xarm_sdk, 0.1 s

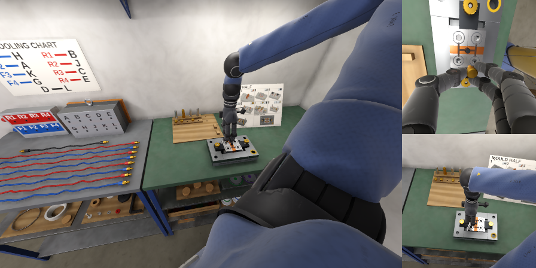R 412 -542 125, -11 8 -99, -82 55 14, 6, tips 0 -14 175, 15 19 178, -15 10 176. Base. Head -44 40. Camera 114 -67 609, 55 -52 -65, -69 -72 0
arm.set_servo_cartesian([411.9, -541.7, 125.1, 172.1, 0.5, -124.1])
arm.set_gripper_position(34)
arm.move_thumb(0.0, -14.2, 174.8)
arm.move_index(15.2, 19.1, 178.3)
arm.move_middle(-15.2, 9.8, 176.1)
base.move(0.0, 0.0, 0.0)
head.move(-43.6, 40.1)

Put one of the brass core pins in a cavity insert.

arm.set_servo_cartesian([394.4, -541.1, 105.9, 171.1, -0.2, -124.1])
arm.set_gripper_position(0)
arm.move_thumb(0.0, 8.8, 163.8)
arm.move_index(15.2, -9.9, 164.4)
arm.move_middle(-15.2, -1.2, 171.1)
head.move(-43.5, 40.1)
